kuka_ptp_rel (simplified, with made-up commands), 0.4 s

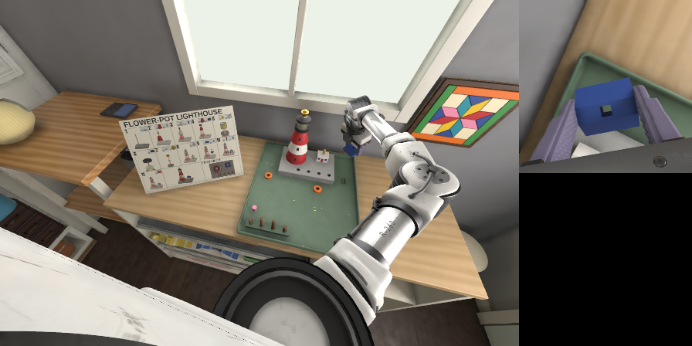R joints 39 90 -100 61 -106 75 73, 938 -159 127, 24 -26 -94, -73 -68 0, 55. Torso joints 675. Base. Camera 242 24 701, 60 20 -78, 32 -95 0

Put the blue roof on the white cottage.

PTP_REL {A1 4.18, A2 1.06, A3 0.71, A4 9.62, A5 0.76, A6 -2.68, A7 -10.72}
GRIP(45.5)
